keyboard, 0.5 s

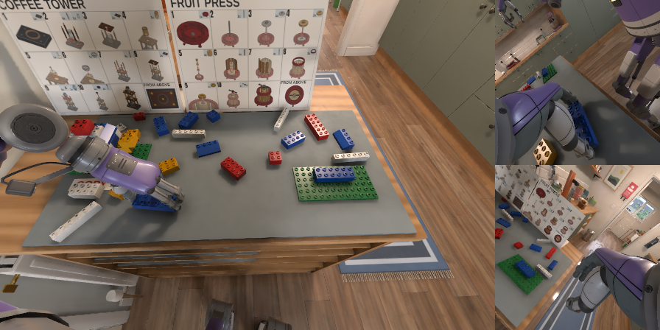R 400 133 193, 0 100 0, -23 0 97, 41, tips 15 19 124, 24 75 125, 7 75 125, -10 41 66. L -211 398 182, 0 100 0, -99 0 10, 90, tips 15 3 124, 24 -103 125, 6 -101 125, -10 -40 62. Base. Head 15 55. Camera 435, 0 82 57, 100 0 0

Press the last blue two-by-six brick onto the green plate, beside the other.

L> d76 r22 w8 q1 x15 ring 0 -1 -4
